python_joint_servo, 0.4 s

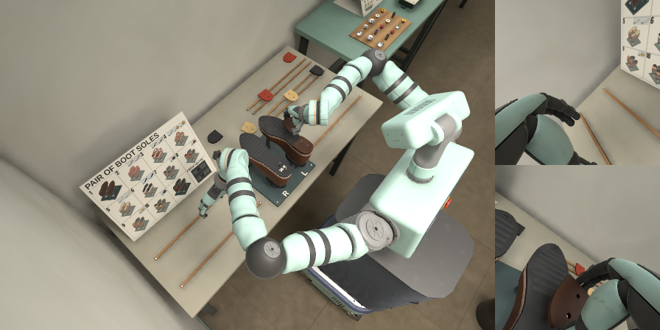R joints 117 34 -75 102 119 -131 159, 507 13 230, 0 -1 -100, 93 -37 1, 62, tips 14 2 105, 17 77 106, 4 77 105. L joints 122 88 -106 106 125 -127 173, 509 422 215, 3 -1 -100, 0 -100 1, 67, tips 13 0 105, 17 -79 105, 4 -79 106. Torso joints 157. Base. Camera 178 613 1158, 32 -35 -88, -74 -67 -1
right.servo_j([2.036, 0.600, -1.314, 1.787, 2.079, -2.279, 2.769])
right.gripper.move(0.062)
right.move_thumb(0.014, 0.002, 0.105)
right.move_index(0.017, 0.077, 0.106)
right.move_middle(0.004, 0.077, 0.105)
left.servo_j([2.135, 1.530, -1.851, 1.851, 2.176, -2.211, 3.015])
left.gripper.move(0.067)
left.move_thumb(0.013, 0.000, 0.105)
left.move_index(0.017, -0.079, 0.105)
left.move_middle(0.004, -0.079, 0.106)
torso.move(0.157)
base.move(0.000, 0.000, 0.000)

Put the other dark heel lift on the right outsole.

right.servo_j([2.075, 0.381, -1.244, 1.707, 2.037, -2.255, 2.678])
right.gripper.move(0.047)
right.move_thumb(0.013, 0.012, 0.105)
right.move_index(0.018, 0.071, 0.106)
right.move_middle(0.004, 0.074, 0.105)
left.servo_j([2.133, 1.529, -1.851, 1.851, 2.174, -2.209, 3.014])
left.move_index(0.017, -0.080, 0.105)
